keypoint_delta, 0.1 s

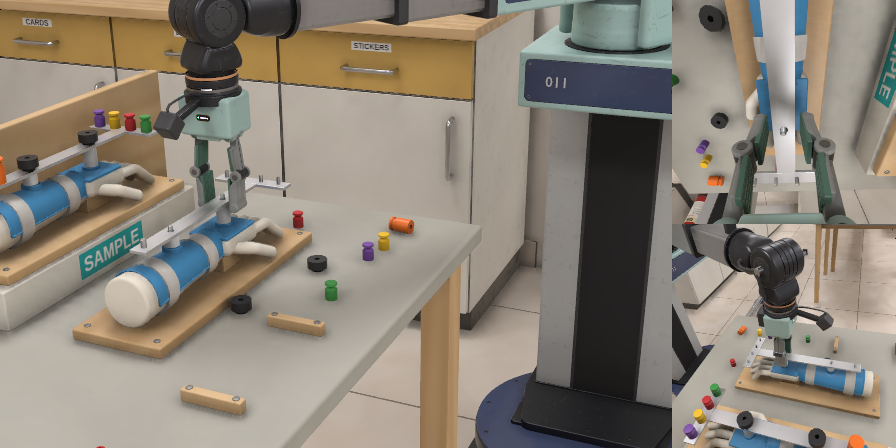R -153 430 1190, 1 100 2, -90 0 43, 32. Camera 516, -1 37 93, 100 2 0

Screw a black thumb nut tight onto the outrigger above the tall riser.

R500492500
